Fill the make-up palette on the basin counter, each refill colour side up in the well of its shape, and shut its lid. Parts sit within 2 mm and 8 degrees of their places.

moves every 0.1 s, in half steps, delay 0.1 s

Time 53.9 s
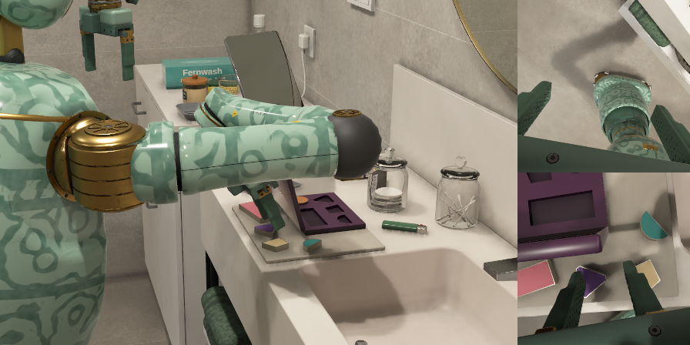C520 R505644588538592514534500406043e529587524 L426593656501600500572499431110e356558661

hold
R499500503
hold
hold
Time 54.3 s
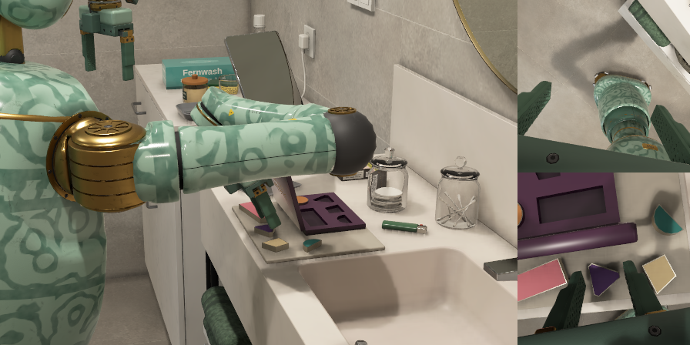C520 R504644590538591513534500406043e528587526 L426593656501600500572499431110e356558661

hold
R498508501e499494503
R498516501e498494505
R500516500498500501500e498496505
R499512498e499496503
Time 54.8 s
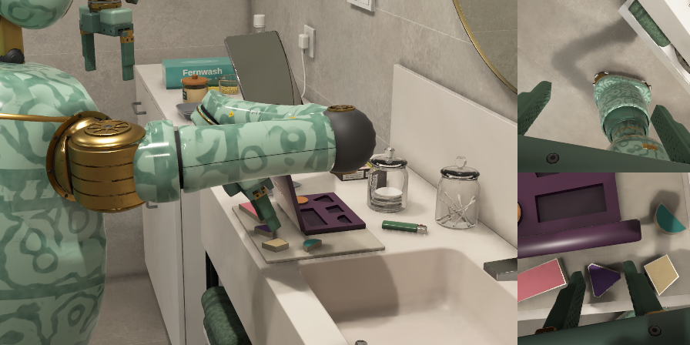C520 R504647590538591513534499406043e528587527 L426593656501600500572499431110e356558661

hold
hold
hold
hold
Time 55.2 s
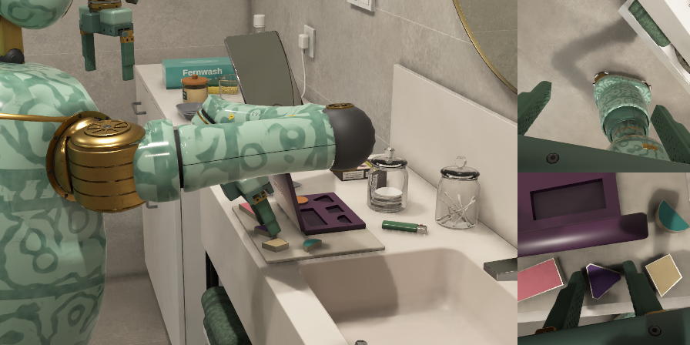C520 R504648590538592513534499406043e528586527 L426593656501600500572499431110e356558661

R499500498500500500487
hold
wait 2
R500494500
R500482500
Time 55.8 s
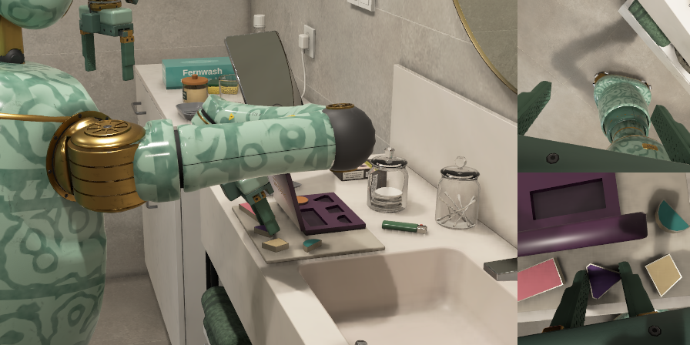C520 R504648590538592513534499406034e528586527 L426593656501600500572499431110e356558661

R494464496
R481444489
R473426486
R472408489
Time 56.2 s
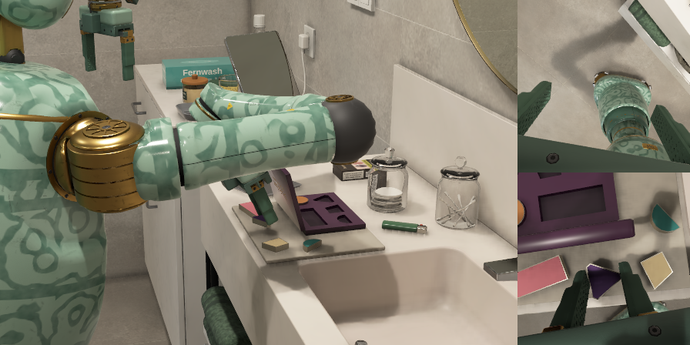C520 R502639589538592513534499406034e527580527 L426593656501600500572499431110e356558661

R483398497
R500396509
R524406526500498500500
R545424542500496500500
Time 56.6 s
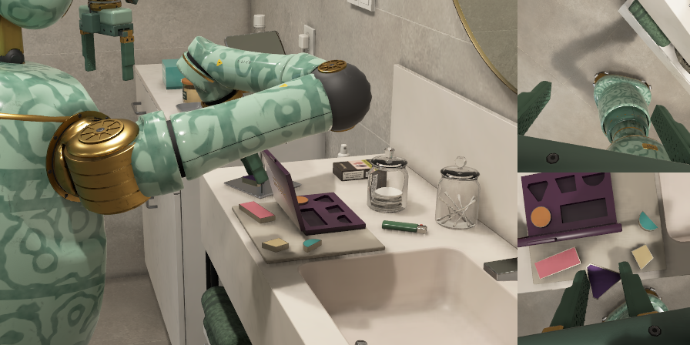C520 R500618589538592513534499406034e525567526 L426593656501600500572499431110e356558661

R564450557500488500500
R575478566502480499500
R579504570502472499500
R577528569501468497500
